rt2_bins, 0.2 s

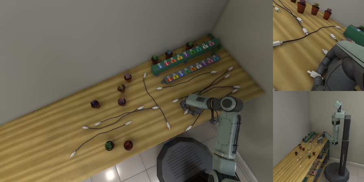R 419 -97 0, -9 23 -97, 94 35 0, 0, tips 23 41 129, 25 66 131, 8 53 81, -13 50 72. Base. Camera 347 191 840, 38 -8 -92, -45 -88 -11

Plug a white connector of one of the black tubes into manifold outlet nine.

0 128 128 128 128 128 128 254 129 129 127 129 127 127 128 128 126 128 128 128 128 128 128
